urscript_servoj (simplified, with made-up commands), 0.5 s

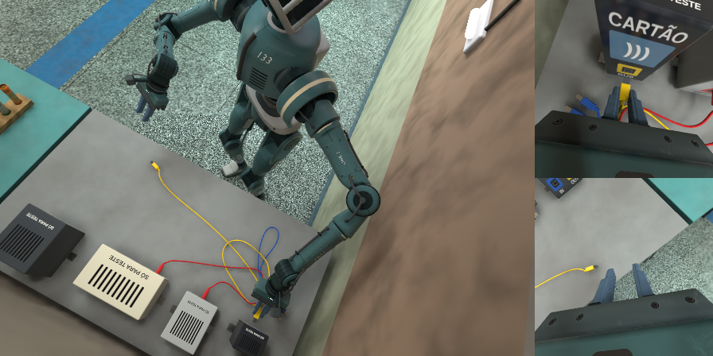R joints 46 30 -56 120 30 -97 -123, 471 -96 156, 54 7 -84, 13 -99 0, 31. L joints 18 89 -53 80 62 -25 -130, 410 674 53, 50 33 -80, 55 -83 0, 15. Torso joints 491. Base. Camera 528 556 1091, -33 -24 -91, -85 49 18
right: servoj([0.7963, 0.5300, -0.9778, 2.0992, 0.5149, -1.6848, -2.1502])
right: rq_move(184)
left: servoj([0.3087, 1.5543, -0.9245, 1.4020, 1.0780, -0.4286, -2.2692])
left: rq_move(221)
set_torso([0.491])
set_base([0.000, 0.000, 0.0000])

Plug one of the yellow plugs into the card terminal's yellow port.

right: servoj([0.7967, 0.5290, -0.9781, 2.0979, 0.5148, -1.6848, -2.1504])
left: servoj([0.3453, 1.4983, -0.8965, 1.3224, 1.1463, -0.4595, -2.3967])
left: rq_move(254)
set_base([0.000, 0.000, 0.0001])
